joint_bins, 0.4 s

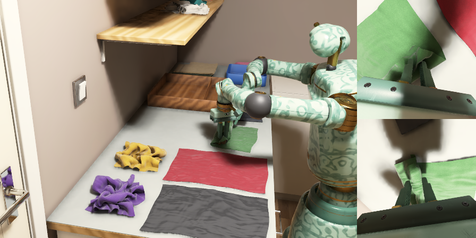R joints 103 32 -88 120 101 -103 33, 505 -78 43, 34 10 -93, -94 6 -34, 26. L joints 114 22 -101 93 128 -98 40, 536 71 32, -1 0 -100, 86 50 -1, 17. Torso joints 194. Base. Camera 466 1579 740, 16 -91 -39, -98 -19 3

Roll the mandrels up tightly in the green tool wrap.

133 111 130 88 173 114 68 47 128 128 128 128 128 128 128 40 128 128 128 128
